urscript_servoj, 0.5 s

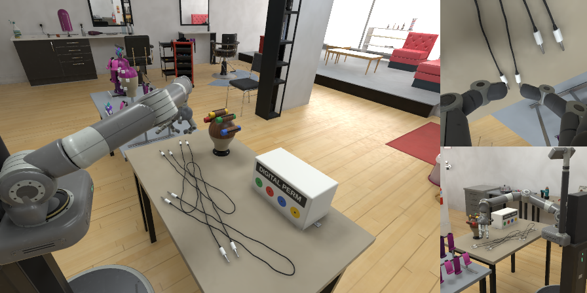R joints -9 70 70 69 -84 84 -112, 570 502 114, -1 17 -98, -93 36 7, 18, tips 0 -21 157, 30 125 157, 0 20 160, -30 125 157. Torso joints 710. Camera 346 -621 724, 32 79 -52, 93 -36 3
servoj([-0.1546, 1.2148, 1.2214, 1.2058, -1.4637, 1.4596, -1.9486])
rq_move(225)
set_thumb([0.000, -0.021, 0.157])
set_index([0.030, 0.125, 0.157])
set_middle([0.000, 0.020, 0.160])
set_ring([-0.030, 0.125, 0.157])
set_torso([0.710])

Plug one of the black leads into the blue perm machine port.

servoj([-0.2289, 1.2692, 1.2106, 1.1188, -1.4798, 1.4286, -2.0203])
